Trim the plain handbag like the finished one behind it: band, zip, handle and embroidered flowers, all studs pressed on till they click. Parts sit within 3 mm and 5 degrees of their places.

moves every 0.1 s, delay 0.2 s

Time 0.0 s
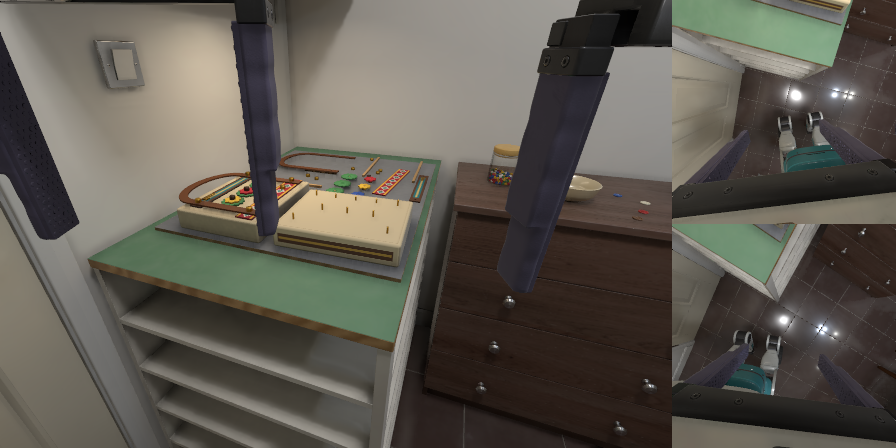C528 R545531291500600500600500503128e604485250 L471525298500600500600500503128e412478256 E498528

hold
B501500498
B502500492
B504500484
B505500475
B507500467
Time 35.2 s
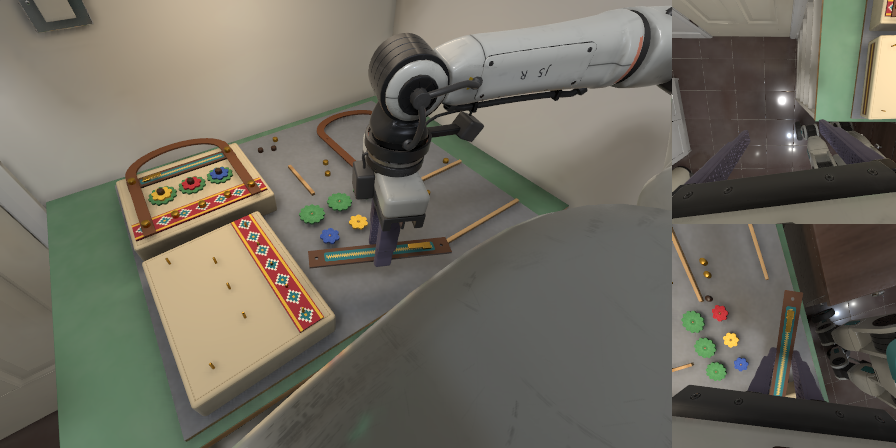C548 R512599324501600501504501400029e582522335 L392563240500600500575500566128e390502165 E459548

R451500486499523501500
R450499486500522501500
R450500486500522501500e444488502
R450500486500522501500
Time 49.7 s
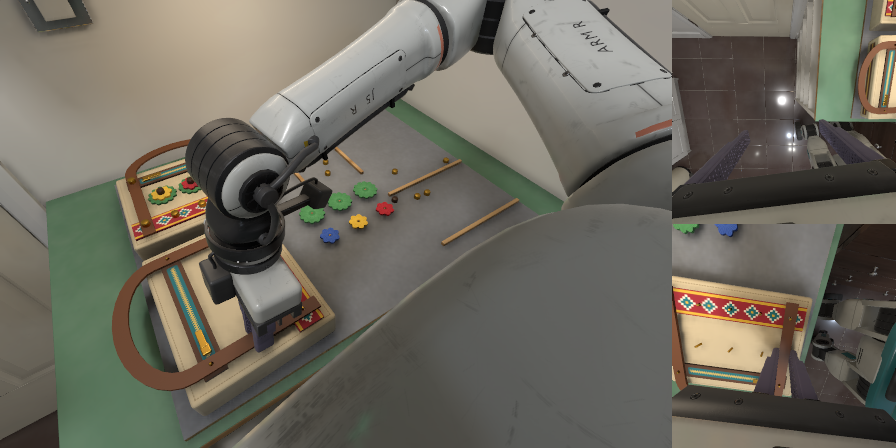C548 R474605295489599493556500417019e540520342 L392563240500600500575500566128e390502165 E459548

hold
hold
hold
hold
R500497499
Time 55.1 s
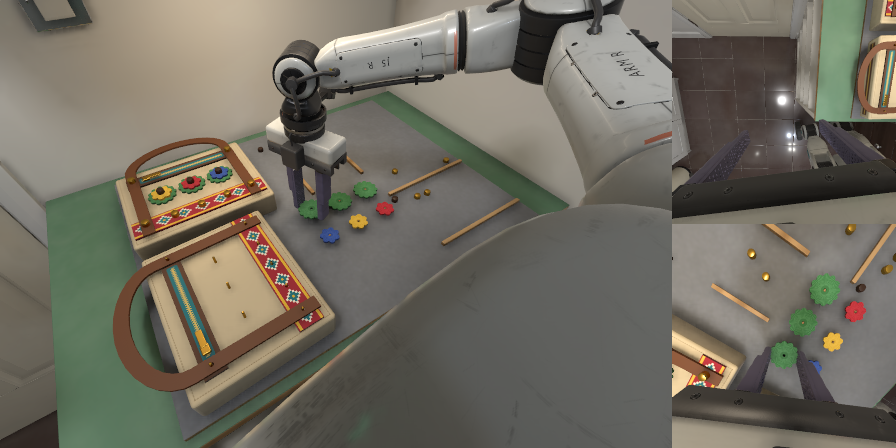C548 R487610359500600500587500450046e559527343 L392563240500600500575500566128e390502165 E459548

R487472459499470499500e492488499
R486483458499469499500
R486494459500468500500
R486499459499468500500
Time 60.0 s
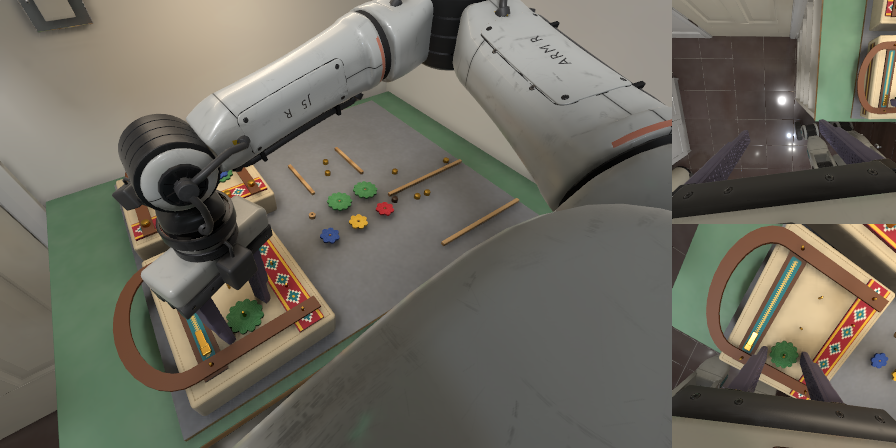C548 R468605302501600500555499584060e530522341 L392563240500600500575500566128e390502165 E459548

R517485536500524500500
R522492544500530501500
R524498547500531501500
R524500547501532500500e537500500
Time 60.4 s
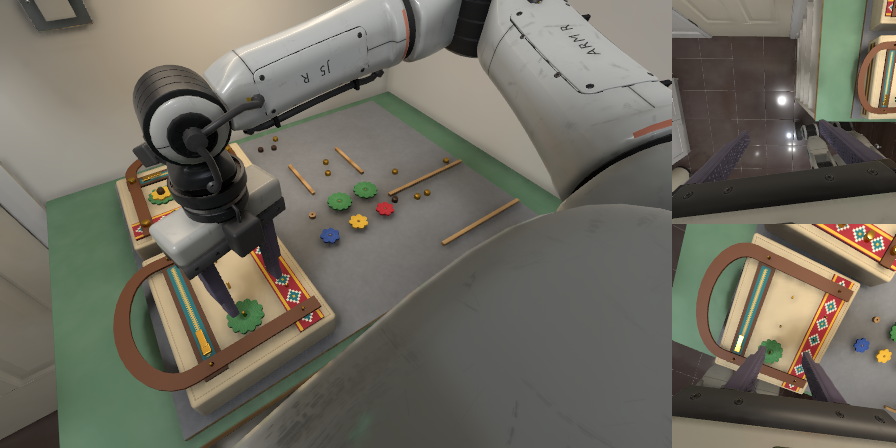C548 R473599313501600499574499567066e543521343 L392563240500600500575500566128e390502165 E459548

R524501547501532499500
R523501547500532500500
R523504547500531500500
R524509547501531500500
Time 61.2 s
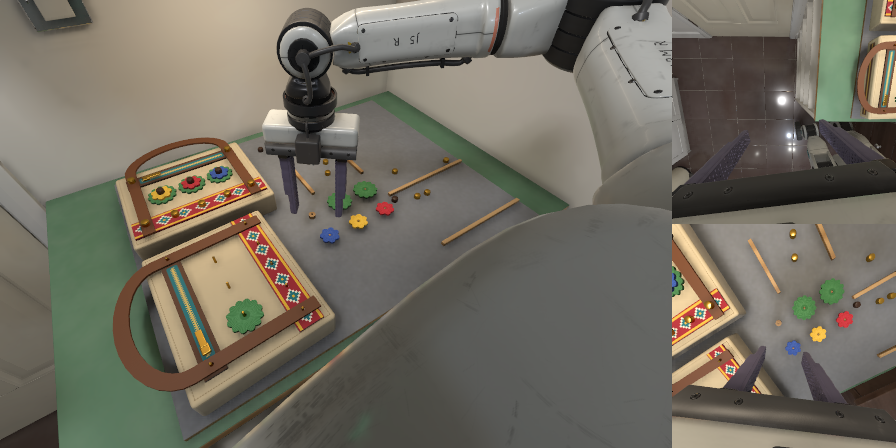C548 R494603355500600499597500476066e568526341 L392562240500600500575500566128e390502165 E459548

R515513531501521500500e505505499
R509513517501512500500e501503500
R503510507501504500500e500501500
R500506502501501500500e500501500
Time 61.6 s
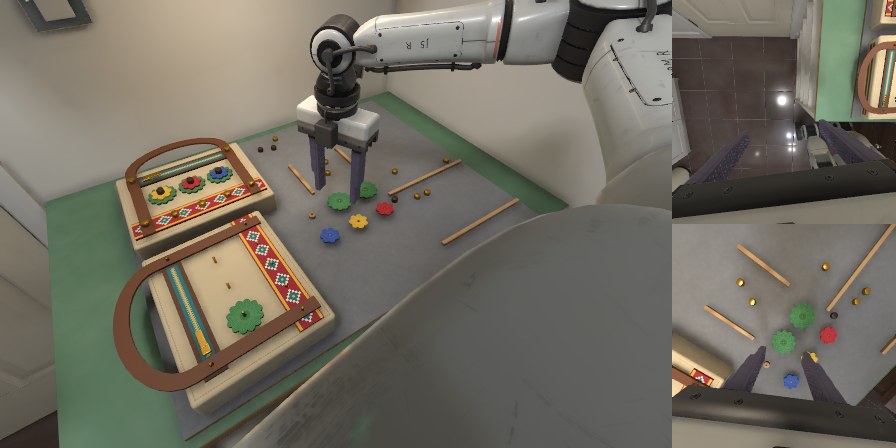C548 R502609370500600499583499444066e570528341 L392563240500600500575500566128e390502165 E459548

Re501503500
hold
hold
hold
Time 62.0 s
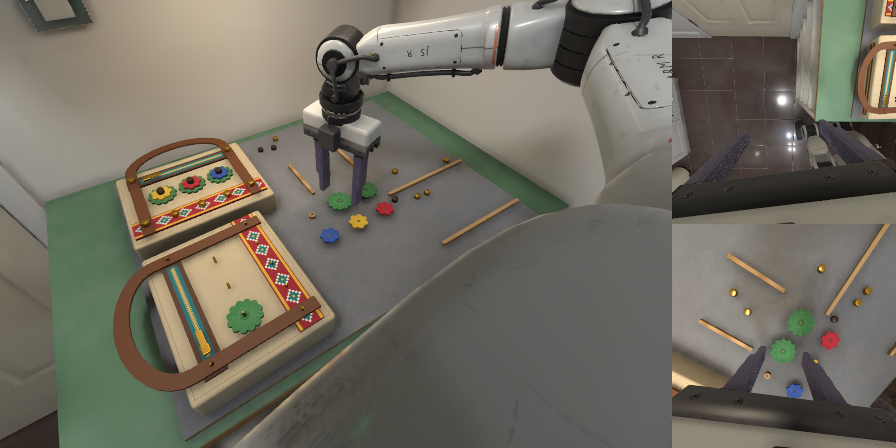C548 R503611371500600500581500442066e570529341 L392563240500600500575500566128e390502165 E459548

R499504500
R499508501
R500511501
R500511500
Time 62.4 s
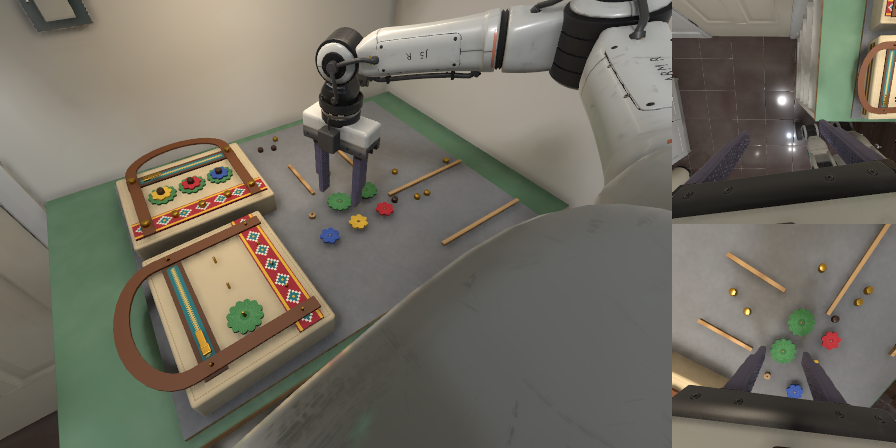C548 R502613371500600500582500442066e569529341 L392563240500600500575500566128e390502165 E459548

R500509500
R499505500
R500502500
R500501500
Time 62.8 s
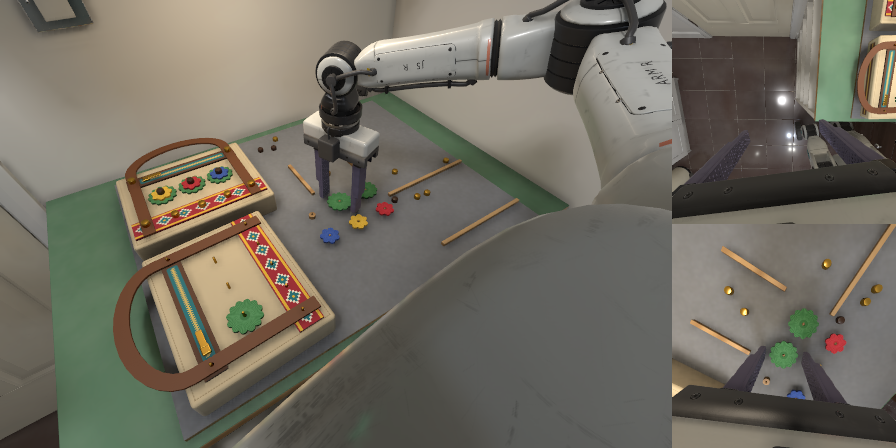C548 R502617371500600500582500442066e569531341 L392563240500600500575500566128e390502165 E459548

R500501500500500500460
R500500500500500500460
R500500500500500500460
hold
hold
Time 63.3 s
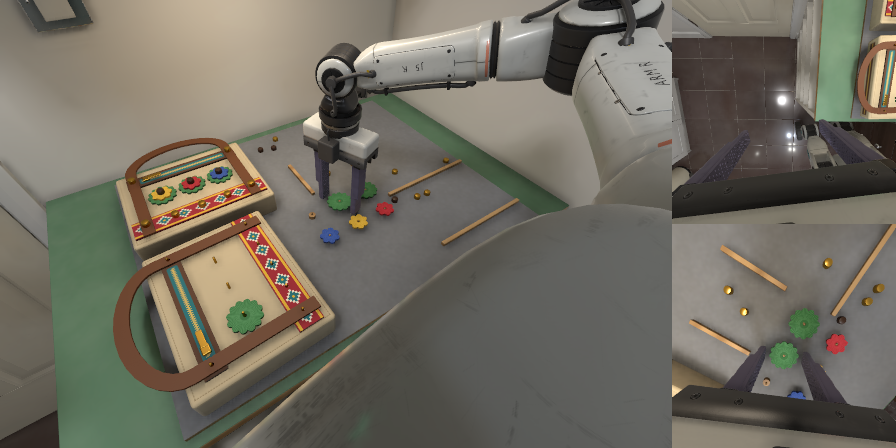C548 R502617371500600500582500442066e569531341 L392563240500600500575500566128e390502165 E459548

R500500500500500500460
R500500500500500500490
R500500500500500500490
R500500500500500500490
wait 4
R500491499
R497483496500497500500
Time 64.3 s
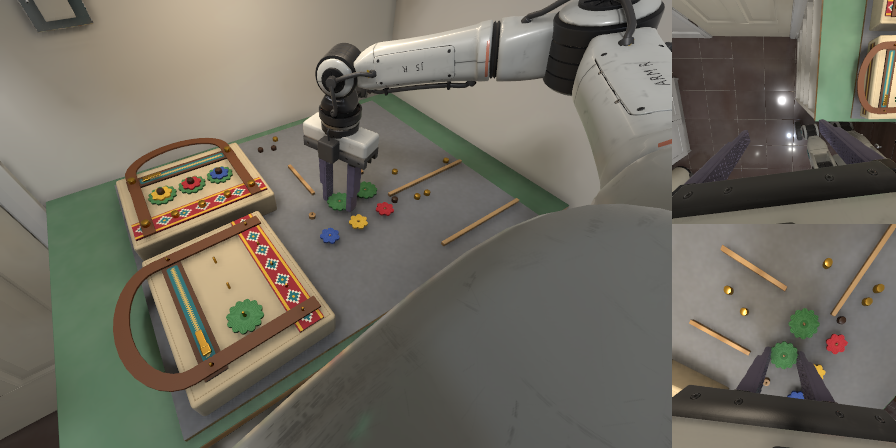C548 R502617371500600500582500442046e569531341 L392563240500600500575500566128e390502165 E459548

R488478484500487500500
R478477471500476500500
R473479463500470500500e487488502
R471481461500469500500e480488503
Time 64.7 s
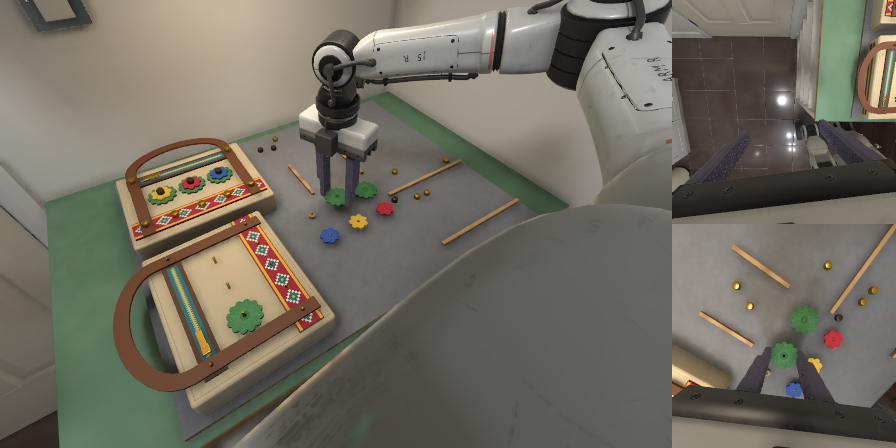C548 R499610366500600500589500454046e568528341 L392563240500600500575500566128e390502165 E459548

R471481461499469500500e478490503
R471482460499468500500e476489502
R471488460499468500500e473492502
R471495460500469500500
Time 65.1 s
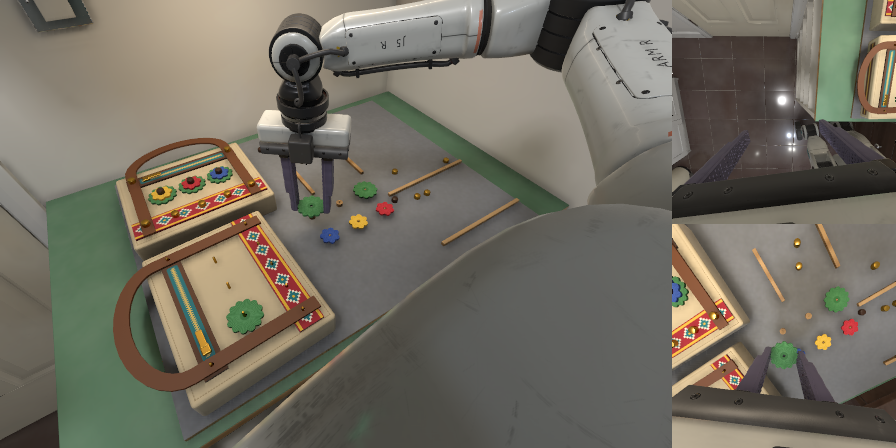C548 R486601349500600500600500500046e559523342 L392563240500600500575500566128e390502165 E459548

R471499461500469500500
R471500461499468500500
R471499461499468500500
R472499462500470500500
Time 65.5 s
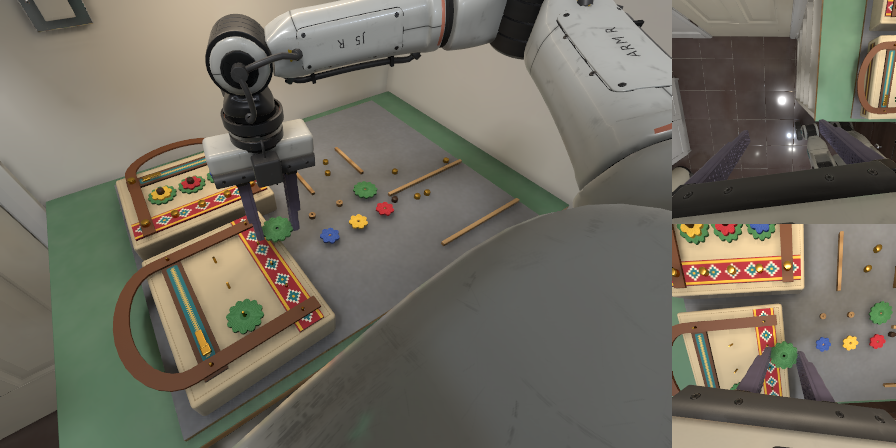C548 R473599332500600501589499546046e544521343 L392562240500600500575500566128e390501165 E459548

R475502466500474501500e467498494
R480506473499479501500e473499494
R489507485499487500500e486501497
R497507495e496505500
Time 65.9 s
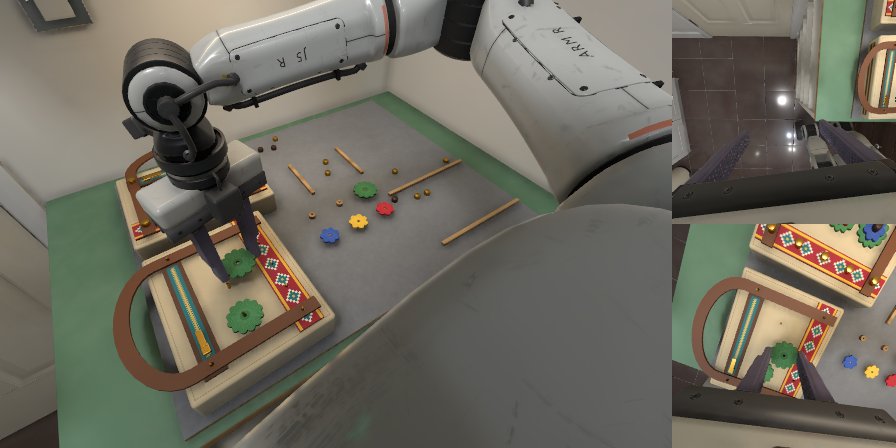C548 R461599316500600501561499579046e530521341 L392563240500600500575500566128e390501165 E459548

R500505500e501503501
R500502501
hold
hold
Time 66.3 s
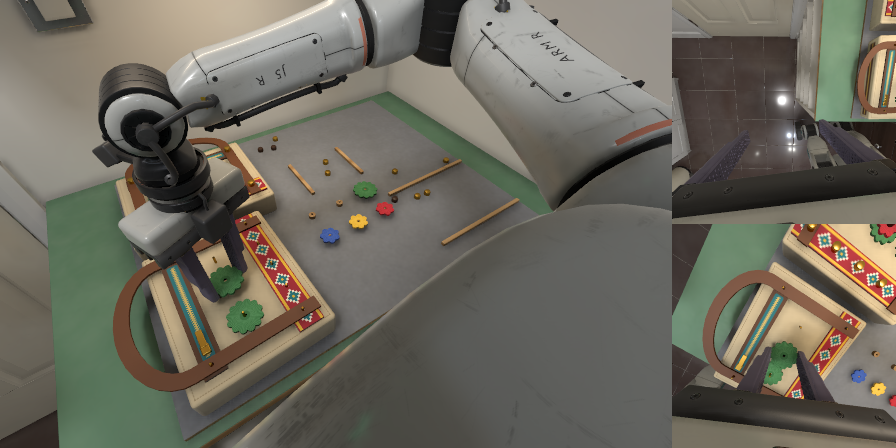C548 R460602314500600500555500584046e529522340 L392562240500600500575500566128e390502165 E459548

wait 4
R500501501501500500500
R500501501502500500500
R500502500
R500504499
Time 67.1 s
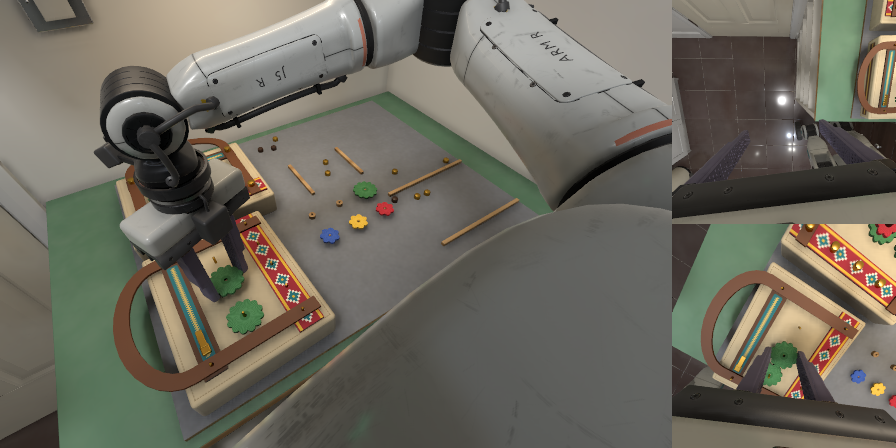C548 R460602314500600501555499584046e528522340 L392563240500600500575500566128e390502165 E459548

R500505500
R500505500
R500506500
R500506500
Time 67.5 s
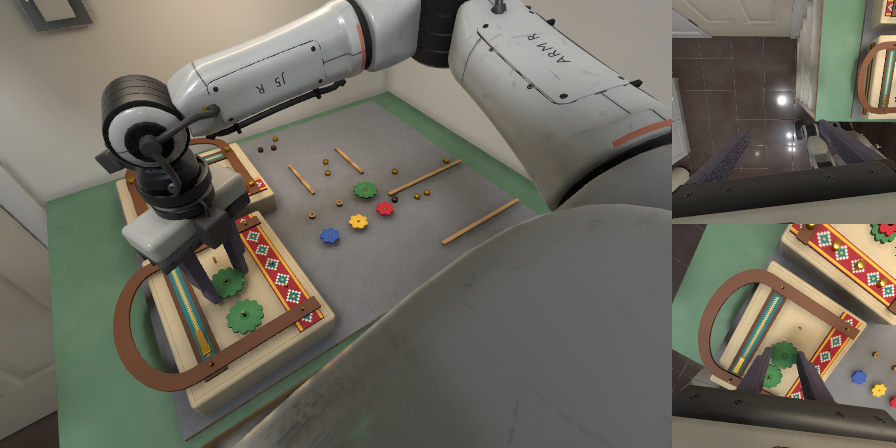C548 R460604314500600502555498584046e528523340 L392563240500600500575500566128e390502165 E459548

R500506500
R500505500
R500504500
hold
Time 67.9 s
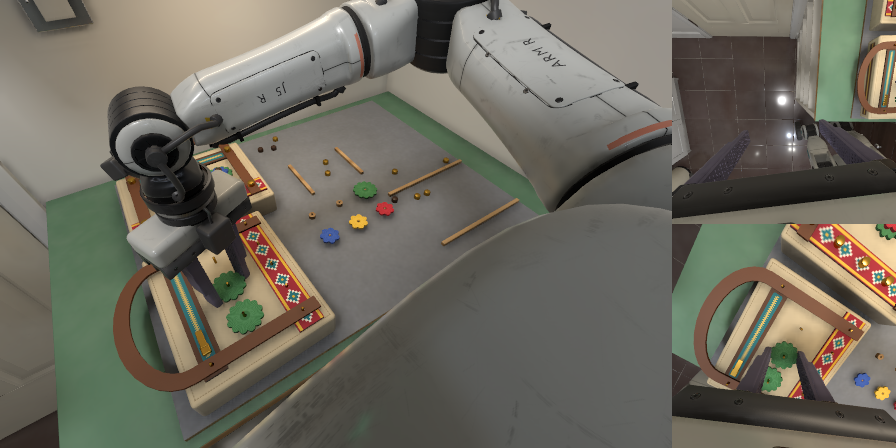C548 R460606314500600502555498584046e528524341 L392563240500600500575500566128e390502165 E459548

hold
R500500500
hold
hold
hold
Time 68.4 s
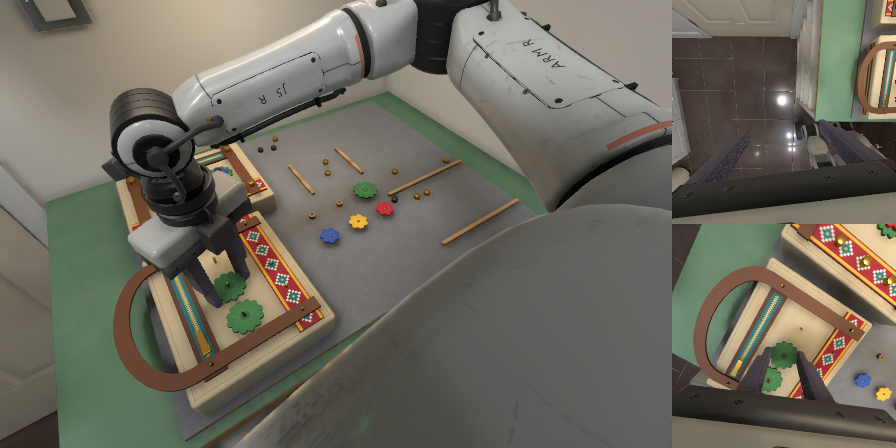C548 R460606314500600502555498584046e528524341 L392563240500600500575500566128e390502165 E459548

R500500500500500500514
hold
hold
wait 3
R500498500
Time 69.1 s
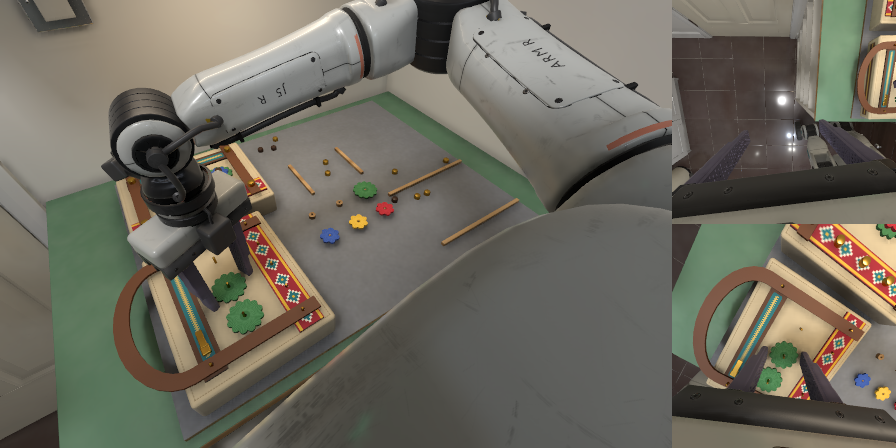C548 R460606314500600502555498584060e528524341 L392563240500600500575500566128e390502165 E459548

R500491500
R504485505500503500506
R515482517500512500500
R525484529500520500500
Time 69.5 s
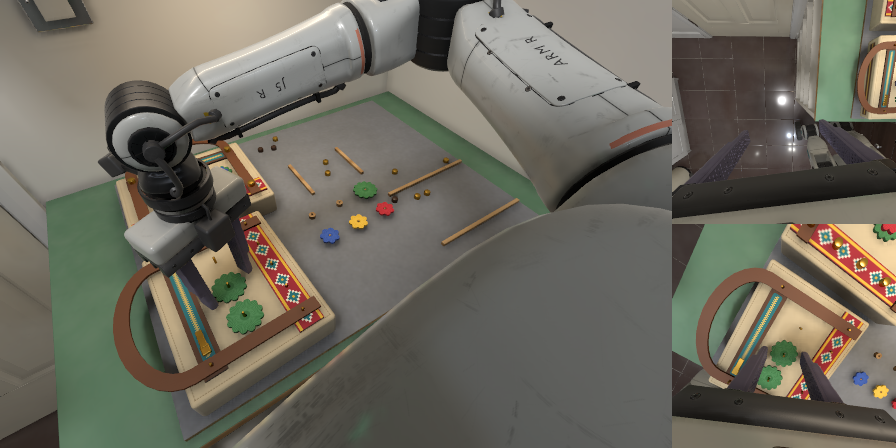C548 R460603315501600502556498583060e529522341 L392563240500600500575500566128e390502165 E459548

R531490536500525500500
R533497539500527500500
R534500540500528500500e542502502
R534502540500528500500e538500499
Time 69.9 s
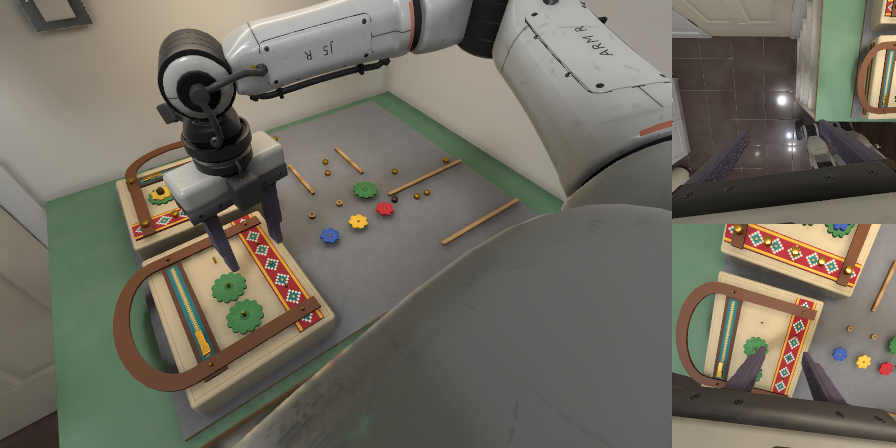C548 R473598329500600501582499558066e546521343 L392563240500600500575500566128e390502165 E459548

R534503539500528500500
R534505539500528500500
R534508540500527500500
R534510539500527500500
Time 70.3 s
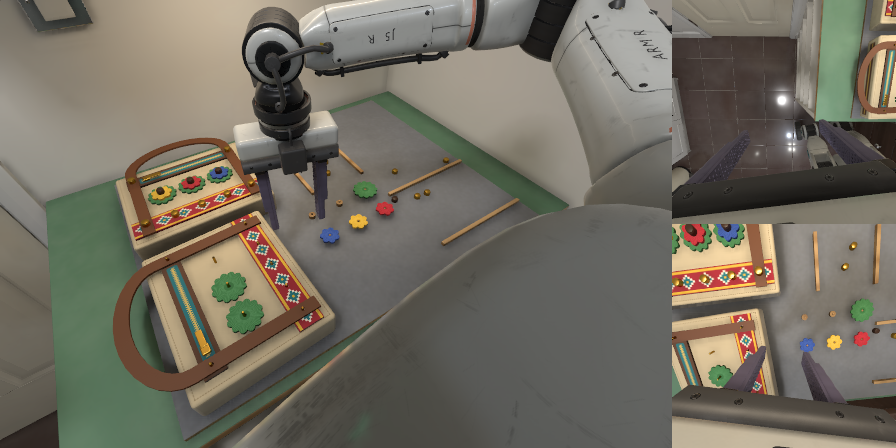C548 R488599347500600500598500518066e562523342 L392562240500600500575500566128e390502165 E459548

R533511539500527500500
R533511539500527499500
R533510539500527499500e516504495
R532510537501526500500e514501495
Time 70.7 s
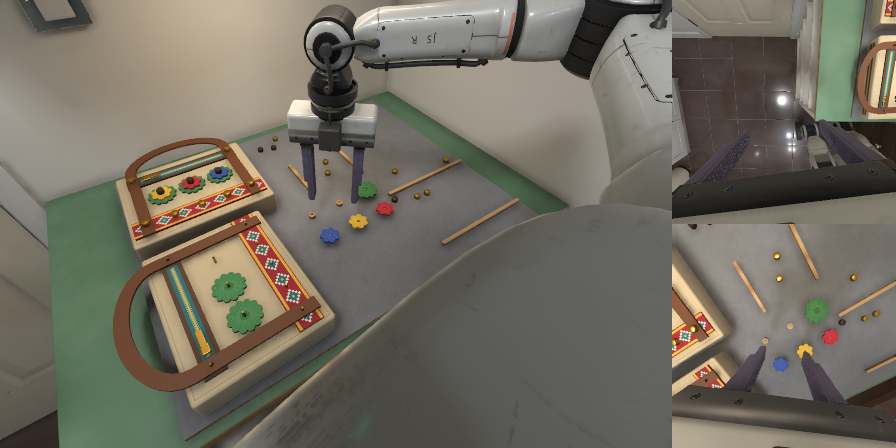C548 R503604364500600499597500477066e573527340 L392562240500600500575500566128e390502165 E459548

R528510533501524500500e511503496
R522510526501518500500
R512511515501510500500
R504510506
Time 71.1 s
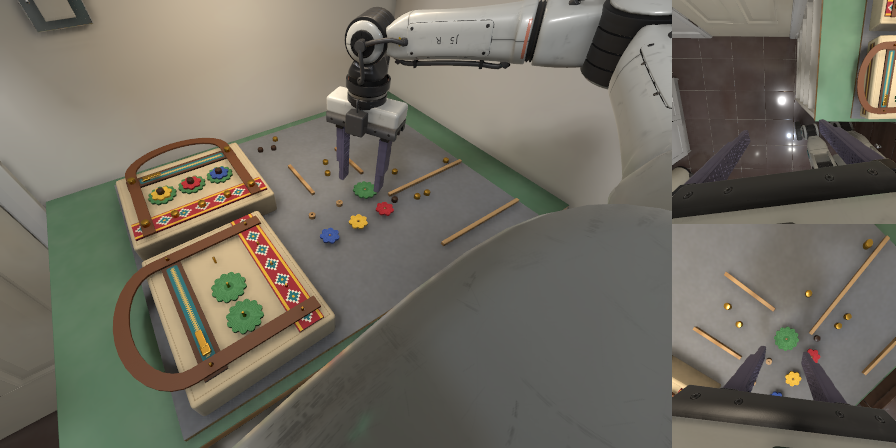C548 R515608378500600500583500445066e578529338 L392562240500600500575500566128e390502165 E459548

R501507502500501500500
hold
hold
R499500499
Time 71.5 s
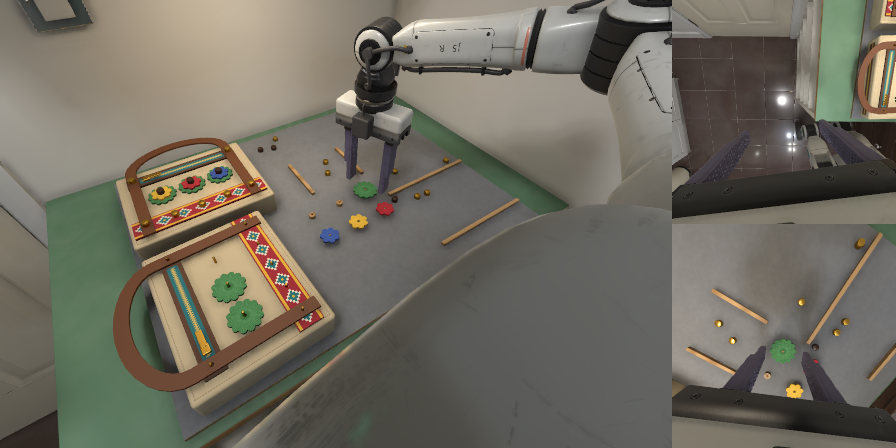C548 R517611380500600500581500442066e578530338 L392562240500600500575500566128e390502165 E459548

hold
hold
hold
R500504500
R499508500
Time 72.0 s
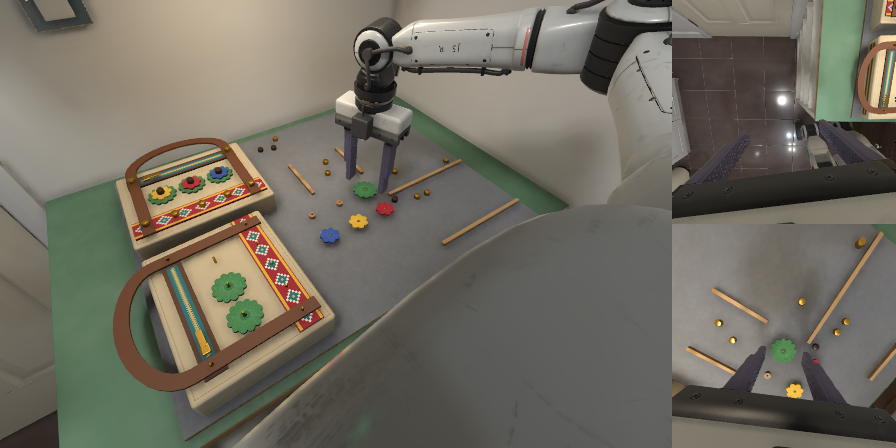C548 R516612379500600500581500442066e578530338 L392562240500600500575500566128e390502165 E459548

R499511501
R499511501
R500508500
R500505500
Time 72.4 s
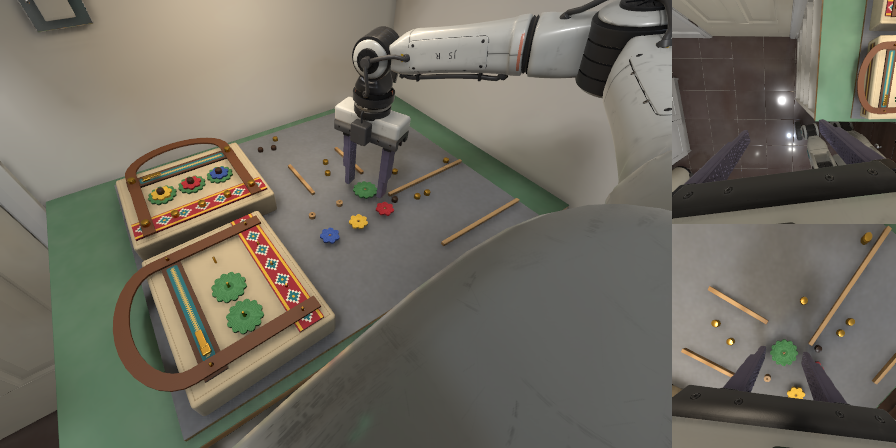C548 R516616380500600500582500442066e577531339 L392562240500600500575500566128e390502165 E459548

hold
hold
R500500500500499500460
R500500500500499500460
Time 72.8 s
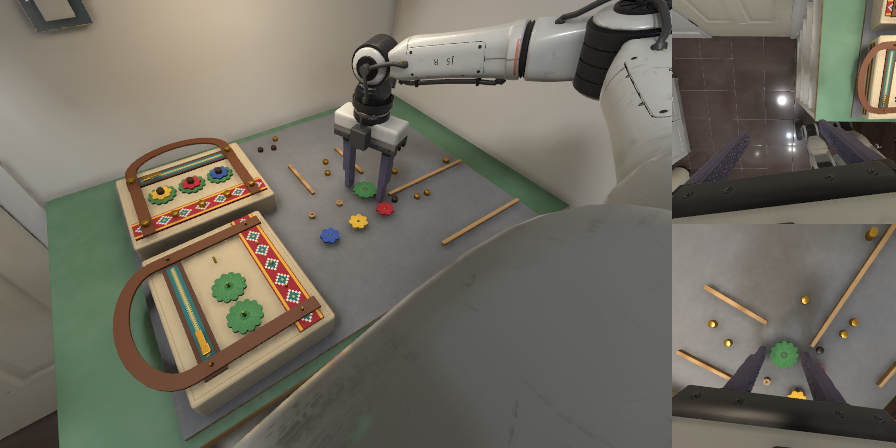C548 R516617380500600500582500442066e576531339 L392562240500600500575500566128e390502165 E459548

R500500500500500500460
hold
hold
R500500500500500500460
